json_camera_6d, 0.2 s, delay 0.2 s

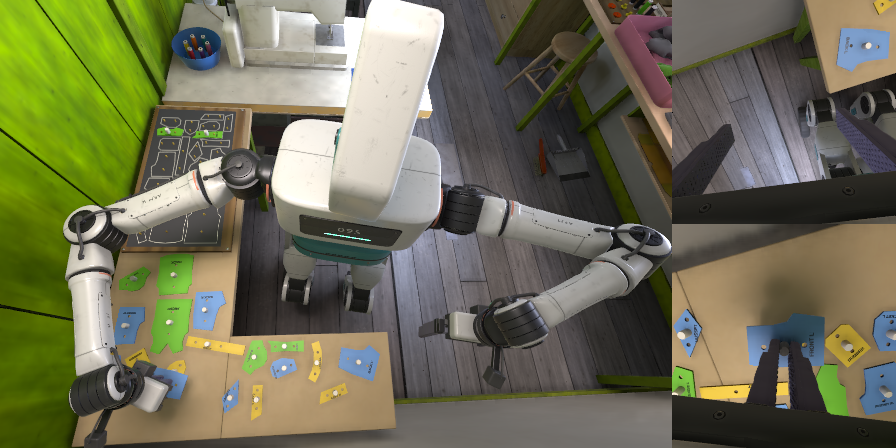R -412 377 758, -9 41 91, -93 -36 7, 12. L 269 260 742, -9 40 91, -99 -16 -2, 128. Base. Camera 958, 9 -40 -91
{"right": {"position": [-0.412, 0.377, 0.758], "rotation": [-0.354, 0.839, -0.412, -0.931, -0.360, 0.067], "gripper": 0.012}, "left": {"position": [0.269, 0.260, 0.742], "rotation": [-0.134, 0.902, -0.409, -0.987, -0.158, -0.024], "gripper": 0.128}, "base": [0.000, 0.000, 0.000]}

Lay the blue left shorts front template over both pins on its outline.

{"right": {"position": [-0.411, 0.368, 0.763], "rotation": [-0.363, 0.840, -0.403, -0.928, -0.366, 0.071], "gripper": 0.009}, "left": {"position": [0.269, 0.260, 0.742], "rotation": [-0.134, 0.902, -0.410, -0.987, -0.158, -0.023], "gripper": 0.128}, "base": [0.000, 0.000, 0.000]}
